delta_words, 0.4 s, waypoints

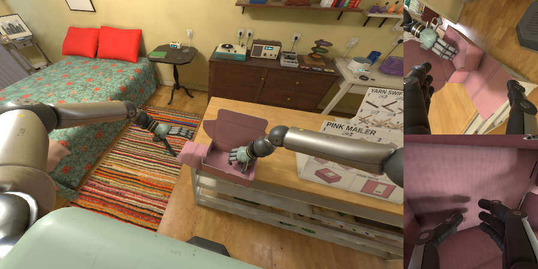R 179 681 403, -26 93 27, -90 -33 27, 26, tips 0 -22 144, 23 21 147, 0 21 146, -23 22 146. L -101 599 447, 80 53 -27, -59 77 -24, 126, tips 0 74 146, 23 -73 146, 0 -73 147, -23 -73 147. Base. Head 15 49. Camera 1533, 0 76 65, 100 0 0

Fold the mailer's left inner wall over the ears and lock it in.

R right 1 up 7 away 1 open 1t500500500i500500500m500500500r500500501 L left 58 down 49 away 6 tipaway 10 cw 3 tipleft 1 close 4t500497499i500506500m500506500r500506500 B500500500
